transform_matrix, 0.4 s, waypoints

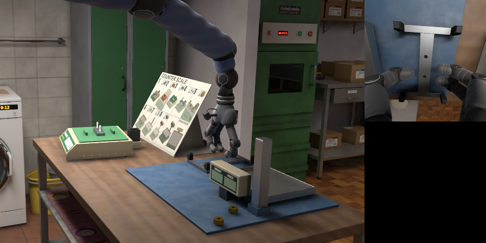R 1001 -223 46, -1 0 -100, 9 100 0, 46, tips 0 -35 159, 15 33 160, -15 33 160. Base. Camera 45 -1461 493, 52 82 -21, 85 -53 3
matrix: -0.996 0.087 -0.010 1.001 0.087 0.996 -0.002 -0.223 0.010 -0.003 -1.000 0.046; gripper: 0.046; thumb: 0.000 -0.035 0.159; index: 0.015 0.033 0.160; middle: -0.015 0.033 0.160
base: 0.000 0.000 0.000

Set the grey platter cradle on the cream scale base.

matrix: -0.996 0.084 -0.002 1.001 0.084 0.996 -0.005 -0.223 0.002 -0.006 -1.000 0.037; thumb: 0.000 -0.036 0.159; index: 0.015 0.034 0.160; middle: -0.015 0.034 0.160
